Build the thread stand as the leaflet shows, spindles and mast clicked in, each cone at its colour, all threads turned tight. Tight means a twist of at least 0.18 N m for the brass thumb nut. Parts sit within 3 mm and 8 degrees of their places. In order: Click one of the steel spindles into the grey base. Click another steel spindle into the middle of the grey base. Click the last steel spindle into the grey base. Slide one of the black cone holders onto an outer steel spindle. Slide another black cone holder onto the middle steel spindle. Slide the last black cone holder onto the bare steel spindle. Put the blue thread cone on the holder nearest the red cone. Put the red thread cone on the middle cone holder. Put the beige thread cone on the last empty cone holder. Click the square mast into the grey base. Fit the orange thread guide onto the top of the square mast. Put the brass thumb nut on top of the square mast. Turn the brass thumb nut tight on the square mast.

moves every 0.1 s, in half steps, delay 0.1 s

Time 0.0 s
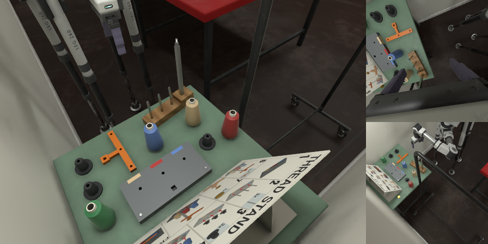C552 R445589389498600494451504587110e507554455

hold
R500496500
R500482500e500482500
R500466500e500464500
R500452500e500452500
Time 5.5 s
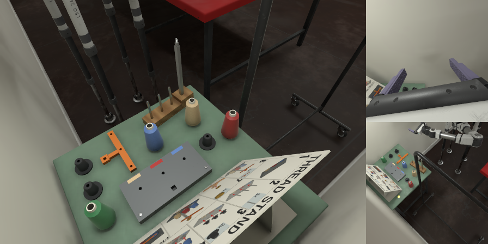C552 R428544380435520426424486563110e505522504

R650550456510428497500e490488528
R650562479514432491500e489488526
R644570499519438488500e489488524
R633572516524444489500e490488522
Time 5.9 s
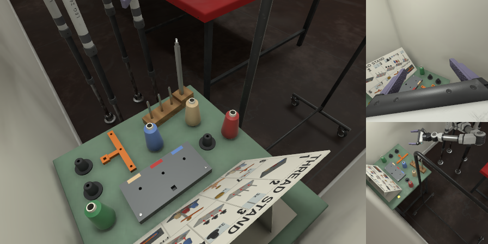C552 R458555372478527406403486519110e504520510

R616572529527452487500e491488518
R599566536526460490500e490488516
R579556540524466490500e491490511
R562546537520474492500e492492509
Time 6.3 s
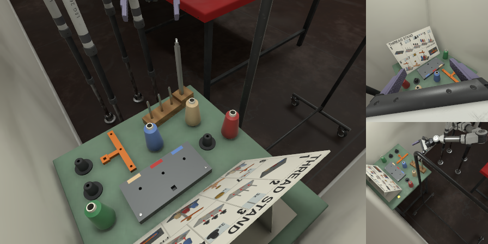C552 R481569379510544411401494486110e502518513

R543534531517482495500e494492506
R527522519511488496500e497494503
R511510509506494498500e498498501
hold
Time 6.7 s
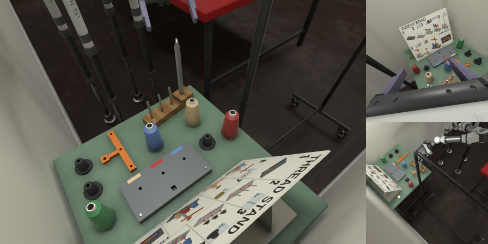C552 R489575384523553418404500473110e501517514

hold
hold
hold
R489518497500498500460e522534489
R475540495500494500460e544576474
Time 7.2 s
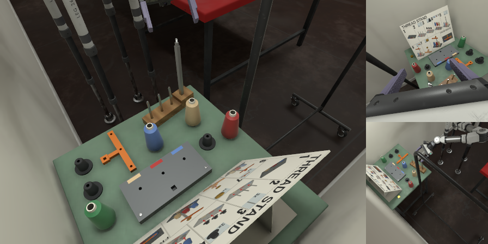C552 R488576384523553418404500473110e502519514

R457568490500492500460e561618452
R448584489500490500500e552618432
R444592488500488500460e539600417
R448596493500488500460
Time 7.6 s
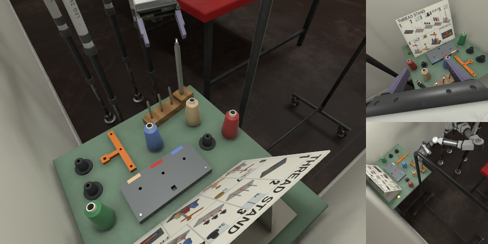C552 R480589382528552419405501468077e513541501

R461620502504490505461
R503506491498500501505
hold
hold
